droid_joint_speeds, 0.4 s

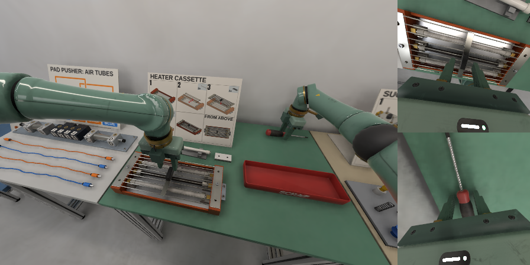R joints 83 46 -71 42 -135 104 68, 595 -499 18, 0 0 -100, -96 26 0, 43. L joints 116 21 -109 110 126 -87 91, 429 57 99, 0 0 -100, -32 -95 0, 40. Torso joints 283. Base. Head -8 43. Camera 171 -11 474, 73 -10 -68, -13 -99 0

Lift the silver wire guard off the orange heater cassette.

[0.02, 0.02, -0.01, 0.03, 0.00, 0.02, 0.00, 0.61, -0.01, -0.01, 0.00, 0.00, -0.02, 0.01, 0.01, 0.64, 0.000, 0.000, 0.000, 0.000, 0.00, 0.00]
